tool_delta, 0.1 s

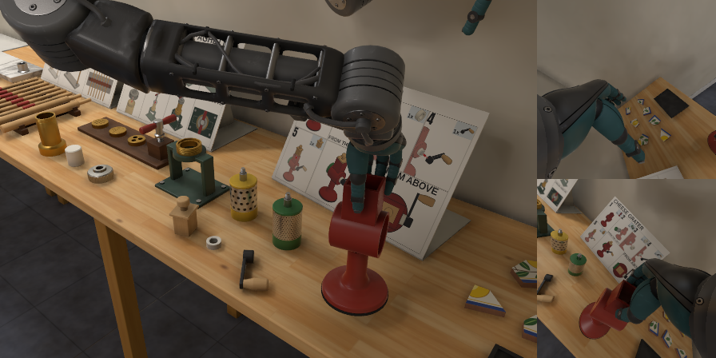R 137 390 603, 0 100 0, 42 -1 91, 38, tips 16 20 125, 22 72 125, 4 73 125, -13 72 121. L 330 186 685, 0 100 0, -71 0 71, 96, tips 15 12 123, 21 -106 124, 4 -106 125, -13 -107 122. Camera 637, 0 52 86, 100 0 0

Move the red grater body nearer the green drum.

R510499496500500475485t502535488i499479494m499489496r501495499 L500499500
